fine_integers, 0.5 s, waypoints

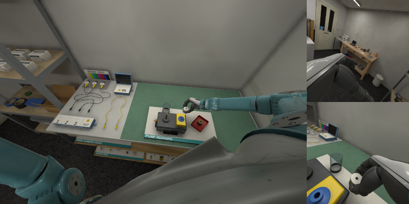R 405 -445 920, 13 39 -91, 94 -33 -1, 29, tips 15 23 124, 21 66 125, 4 68 125. L 409 408 1358, 79 38 -48, 43 -90 0, 96, tips 15 12 123, 21 -106 124, 4 -106 125. Base. Head -26 51. Camera 87 -34 1573, 57 -28 -78, -44 -90 0
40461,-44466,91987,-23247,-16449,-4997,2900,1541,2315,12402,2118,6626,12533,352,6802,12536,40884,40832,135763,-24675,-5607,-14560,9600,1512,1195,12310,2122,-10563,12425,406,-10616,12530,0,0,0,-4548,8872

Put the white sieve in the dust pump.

40703,-29249,99916,-27637,-9902,-5940,1427,1560,3367,12161,2083,5973,12375,371,6419,12430,40847,40824,135735,-24681,-5610,-14556,9600,1512,1192,12311,2123,-10561,12426,406,-10614,12531,1,8,1,-4545,8873
